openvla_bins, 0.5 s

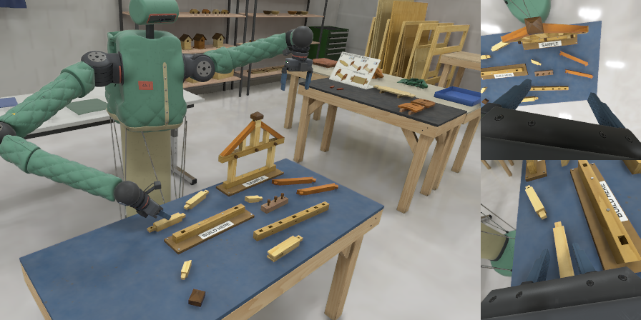R -302 211 1450, 45 45 77, 69 37 -63, 44. L 238 -318 1600, -8 90 44, 91 -11 39, 110. Base. Camera 1651, 8 -90 -44

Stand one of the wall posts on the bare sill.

135 149 147 128 128 128 103 128 128 128 128 128 128 255 128 128 128
